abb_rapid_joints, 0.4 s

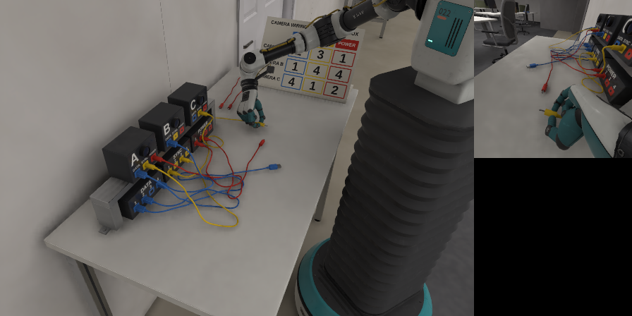R joints -8 56 77 107 -70 -47, 304 -426 16, -27 44 -86, 85 52 0, 1, tips 18 35 106, 19 58 108, 6 45 63, -10 42 57, -22 42 51. Torso joints 452. Base. Camera 895 498 722, -37 -69 -62, -88 47 1
MoveAbsJ [-7.8,55.8,77.1,106.7,-70.1,-47.3], vmax, fine, tool0;
g_MoveTo 1.1;
Set_thumb [17.9,35.0,105.8];
Set_index [18.6,57.6,107.6];
Set_middle [6.5,44.6,62.8];
Set_ring [-9.9,42.1,56.6];
Set_little [-21.7,41.6,51.3];
Set_torso [451.9];
Set_base [0.0,0.0,0.0];

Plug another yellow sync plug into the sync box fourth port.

MoveAbsJ [-12.9,63.1,89.0,101.5,-66.8,-25.9], vmax, fine, tool0;
g_MoveTo 0.0;
Set_thumb [18.0,39.9,102.9];
Set_index [19.0,51.8,104.6];
Set_middle [6.5,44.6,62.4];
Set_ring [-10.7,42.9,55.9];
Set_little [-21.4,41.7,51.3];
